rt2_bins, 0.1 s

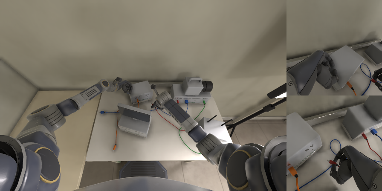R 492 -75 46, -2 51 -86, 56 -71 -43, 0, tips 17 36 106, 19 56 108, 7 45 63, -10 43 56, -22 42 51. L 594 85 107, -16 -66 -74, -99 11 11, 4, tips 17 -33 106, 18 -60 107, 6 -44 74, -10 -40 66, -22 -39 60. Base. Head 0 56. Camera 98 1 778, 56 0 -83, 0 -100 0

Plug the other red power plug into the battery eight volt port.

0 132 134 129 129 132 114 253 128 128 128 128 128 128 128 128 128 128 128 128 128 128 128 128 128 128 128 128 128 220 128 128 128 128 128 128 128 128 129 128 128 128 128 128 128 128 128 128 128 128
